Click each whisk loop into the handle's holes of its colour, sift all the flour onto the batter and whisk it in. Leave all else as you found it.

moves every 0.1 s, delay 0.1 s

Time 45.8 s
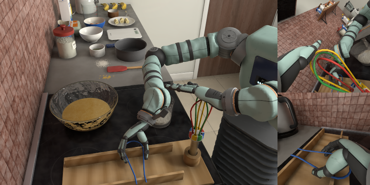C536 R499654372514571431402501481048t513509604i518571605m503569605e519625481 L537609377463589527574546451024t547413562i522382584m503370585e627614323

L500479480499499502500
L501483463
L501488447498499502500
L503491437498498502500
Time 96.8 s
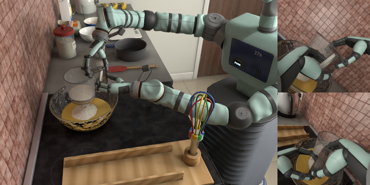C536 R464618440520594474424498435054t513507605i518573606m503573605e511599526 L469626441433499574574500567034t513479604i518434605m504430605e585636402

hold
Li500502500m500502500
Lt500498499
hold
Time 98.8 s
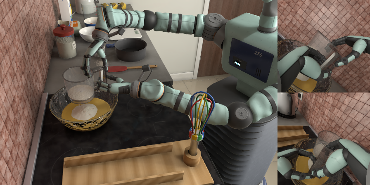C536 R464617440520594473424498435054t513507605i518574606m503574605e511599526 L469626442433499574574500567020t514473603i518441604m504439604e585636403

Lm500497500
Li500501500
Lt500498499
Lt501488497i499507500m500504500
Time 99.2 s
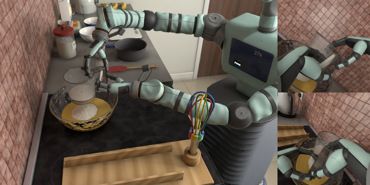C536 R464618440520594474424498435054t513506605i518573606m503573605e511599526 L469626441433499574574500567034t513479604i518434605m504431605e585636402

Rt500517498m501493498 Lt502476492i499516498m500509499
Lt504467486i499522495m500513498
Lm500511497
Lt501486495i500508498m500502499
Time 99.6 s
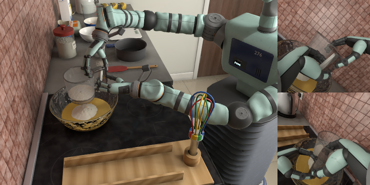C536 R464617440520594474424498435054t513507605i518574606m504574605e511599526 L469626441433499574574500567024t513474603i517439605m504436605e585636403

Rt500514499m500491499 Lt499505501i500496501m500494501
Lt499506501i500495501m500493502
Li500498500
hold
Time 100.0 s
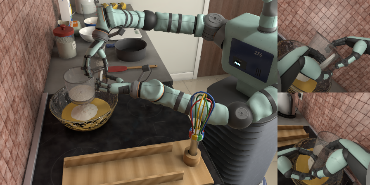C536 R464618440520594474424498435054t513507605i518573606m504573605e511599526 L469626441433499574574500567033t513479604i517435606m504432605e585636403

Rt500517498i500491499m500493499 Lm500501499
Lt501488498i500508499m500505499
Lt502475492i500517497m500509498
Lt504467486i499523494m500513497
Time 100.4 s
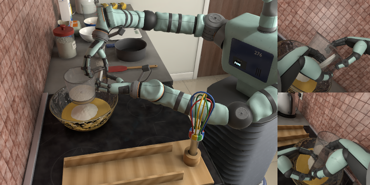C536 R464618440520594474424498435054t512506605i518573605m504573605e511599526 L469626441433499574574500567033t513479604i518435605m504431605e585636403

Lt503469486
Rt502515499i500489500 Lt501486495i500509498m500502500
Lt499504501i501496501m500494502
Lt499505501i501495501m500493501
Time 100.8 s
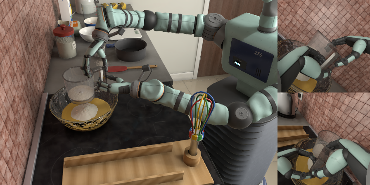C536 R464617440520594473424498435054t512508604i518574605m504575605e511599526 L469626442433499574574500567019t514472603i517441604m504440604e585636403

Lt499503500i500497500m500495500
hold
hold
Lt501488498i499509499m500504500
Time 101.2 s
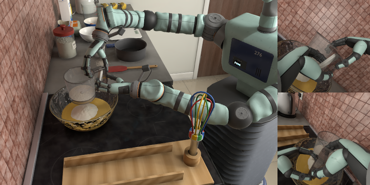C536 R464618440520594474424498435054t513506605i518573605m504573605e511599526 L469626441433499574574500567035t513480604i518434605m504430605e585636402

Lt502476492i499517496m500509498
Lt503467486i499524494m500513497
hold
Lt501486495i500508498m500502500
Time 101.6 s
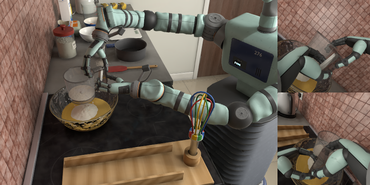C536 R464617440520594474424498435054t513507605i518573605m504574605e511599526 L469626441433499574574500567024t513474603i517439605m504437604e585636403

Lt500504501i500495501m500493502
Lt499505501i500494501m500492502
Lt499503500m500496500
hold
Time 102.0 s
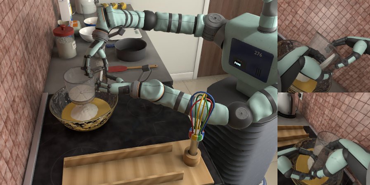C536 R464618440520594474424498435054t513507605i518573606m504573605e511599526 L469626441433499574574500567033t513479604i517435605m504432605e585636402

Lt500499500
Lt501488498i500508499m500504500
Lt502475492i500517496m500509498
Lt503467486i500523494m500513498
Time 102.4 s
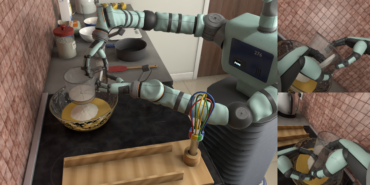C536 R464618440520594474424498435054t513506605i518573606m504573605e511599526 L469626441433499574574500567033t513479604i517435605m504431605e585636402

hold
Lt501486495i500508498m500502499
Lt499504501i500496501m500494501
Lt499505501i500495501m500493501
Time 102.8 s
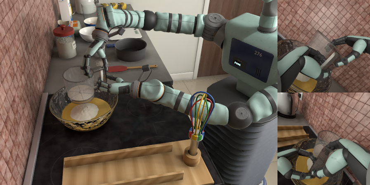C536 R464617440520594473424498435054t513507605i518574605m504574605e511599526 L469626442433499574574500567020t514472603i518441605m504439604e585636403

Lt499503500i500497500m500496500
Rt502517498i500490500m499493499
hold
Lt500488498i499509499m499504500
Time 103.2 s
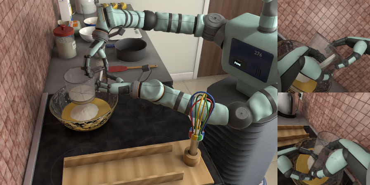C536 R464618440520594474424498435054t513506605i518573606m504573605e511599526 L469626441433499574574500567035t513479604i518434605m504430605e585636402

Lt502476492i499517497m499508499
Lt503467486i499523494m500513498
hold
Lt501486495i500509498m500502499
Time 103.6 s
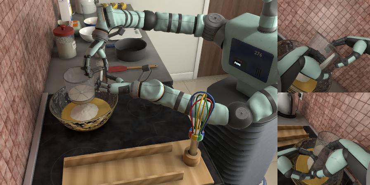C536 R464617440520594474424498435054t514507604i517574606m503574605e511599526 L469626441433499574574500567024t514474603i517439605m503436604e585636403

Rt501514499i500488500m500491499 Lt499504501i500496501m500493501
Lt499505501i500495501m500492501
Lt499503500i500497500
Rt501517498m500493499
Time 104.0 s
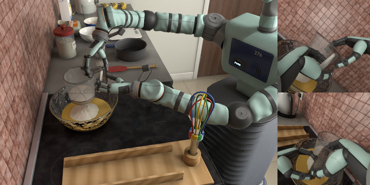C536 R464618440520594474424498435054t514507605i517573606m503573605e511599526 L469626441433499574574500567033t513479604i518435605m504431605e585636402

hold
Lt501488498i500508499m500504500
Lt502476492i500517497m500508499
Lt503467486i499523494m500512497
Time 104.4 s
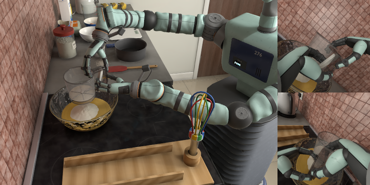C536 R464618440520594474424498435054t514506604i517573606m503573605e511599526 L469626441433499574574500567034t513479604i518434605m504431605e585636402

hold
Rt500516499 Lt501486495i500508498m500502499
Lt500504501i501496501m500494502
Lt500505501i501495501m500492502
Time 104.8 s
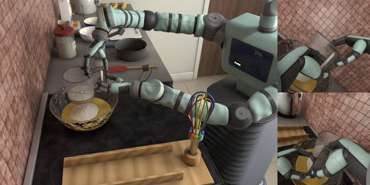C536 R464617440520594473424498435054t514508604i517574606m503574605e511599526 L469626442433499574574500567020t514472603i517441604m504439603e585636403

hold
Lt500499500
Li500501500
Lt500488497i499508499m500504499
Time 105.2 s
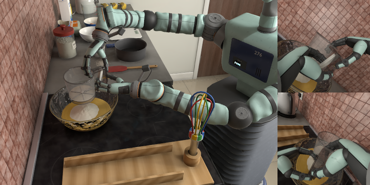C536 R464617440520594474424498435054t513506605i517573606m503573605e511599526 L469626441433499574574500567035t514480604i518434605m504430605e585636402

Lt502475492i499517497m500509499
Lt503466485i499524493m500513497
Lt503468486
Lt501486495i500508498m500501499
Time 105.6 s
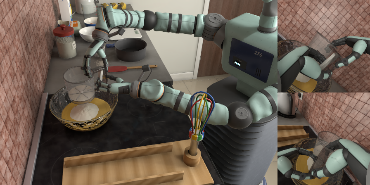C536 R464617440520594474424498435054t513507605i517574606m503574605e511599526 L469626441433499574574500567024t514474604i518439605m504436604e585636403

Lt499505501i500495501m500493502
Lt499505501i500494501m500492502
Lt500503500
hold
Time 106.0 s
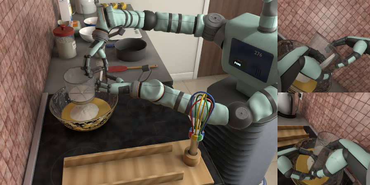C536 R464618440520594474424498435054t513507605i517573606m503574605e511599526 L469626441433499574574500567033t513478604i518434605m504431605e585636402

hold
Lt500488497i500508499m499504499
Lt502475492i499516497m500509498
Lt503467486i499523494m500513497
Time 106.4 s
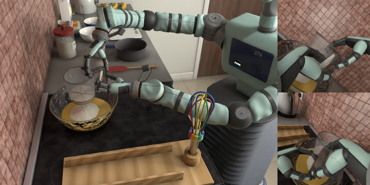C536 R464618440520594474424498435054t513507605i517573606m503574605e511599526 L469626441433499574574500567033t513479604i518434605m504431605e585636403

hold
Lt501486495i500508498m500502499
Lt499504501i501496501m500493502
Lt499505501i501495501
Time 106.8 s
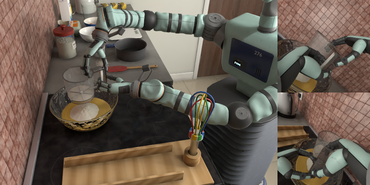C536 R464617440520594473424498435054t513508605i517574606m503574605e511599526 L469626442433499574574500567020t514472603i517441605m504439603e585636403

Li500498500m500496500
hold
hold
Lt501488497i500508499m500504500
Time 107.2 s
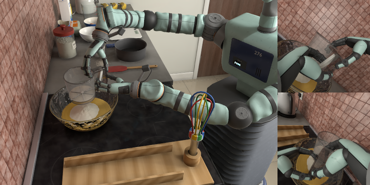C536 R464618440520594474424498435054t513507605i517573606m503574605e511599526 L469626441433499574574500567034t513479604i518434605m504430605e585636402

Lt502476492i500517497m500509499
Lt503467486i499524494m500513498
Li499522494
Lt501486495i500508498m500502499
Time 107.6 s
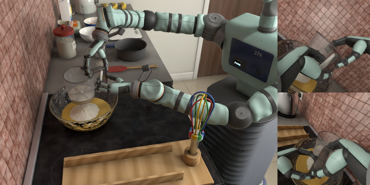C536 R464617440520594474424498435054t513507605i517574606m503574605e511599526 L469626441433499574574500567024t514474603i518439605m504436604e585636403

Rt500515498 Lt500504501i501495501m500493501
Lt499505501i501494501m500492501
hold
hold
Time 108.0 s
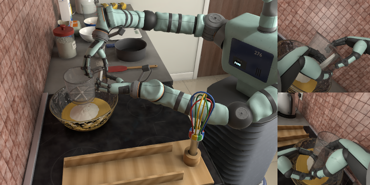C536 R464618440520594474424498435054t513507605i517573606m503574605e511599526 L469626441433499574574500567033t513478604i518434606m504431605e585636402

hold
hold
Lt500498499i499501499
Li499502499
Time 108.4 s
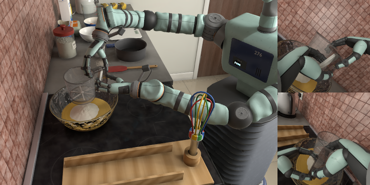C536 R464618440520594474424498435054t513506604i517573606m503573605e511599526 L469626441433499574574500567034t513479605i519434606m504430605e585636402

hold
Lt500497499m500502500
Lt500502499i500498500m500497500
Li500497500
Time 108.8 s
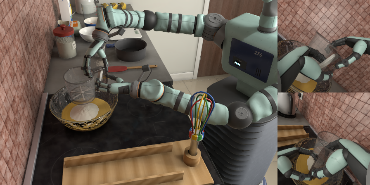C536 R464618440520594474424498435054t513506604i517573606m503573605e511599526 L469626441433499574574500567034t513479604i518434605m504430605e585636403

Lt500502500i500497500m500496500
hold
L507498494i500501500m500497500
L516498483i500502500
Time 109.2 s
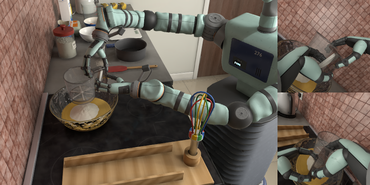C536 R464617440520594474424498435054t513507604i517573606m503573605e511599526 L469626441433499574574500567039t513481603i518431605m504428605e585636403

L523495477499499500500t500508501i500499501m499494500
L527490478497497499500t500509501i500498500m499498500
R508496500500499501500 L531476481494493499500t500510500i500496500
R518492502499497502500 L537459484491488499500t500506500m500502500e513493472
